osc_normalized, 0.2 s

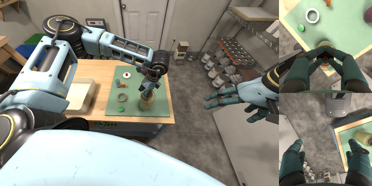R 348 -220 1129, 0 0 -100, 0 100 0, 112, tips 19 -66 131, 19 66 131, -19 66 131, -19 -66 131. L 411 94 991, 7 19 -98, 94 -33 0, 0, tips 19 7 130, 19 -8 130, -19 -14 131, -19 15 131. Base. Head 21 57. Camera 119 24 1431, 50 19 -84, 35 -94 0

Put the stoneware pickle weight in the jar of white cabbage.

[0.000, 0.000, 0.000, 0.000, 0.000, 0.000, -1.00, 0.000, 0.000, 0.000, 0.000, 0.000, 0.000, 0.000, 0.000, 0.000, 0.000, 0.000, 0.000, 0.000, 0.000, 0.000, 0.000, 0.000, 0.000, 0.56, 0.000, 0.057, 0.005, 0.000, -0.059, 0.005, 0.000, -0.039, 0.013, 0.000, 0.034, 0.006, 0.000, 0.000, 0.000, 0.000, 0.000]
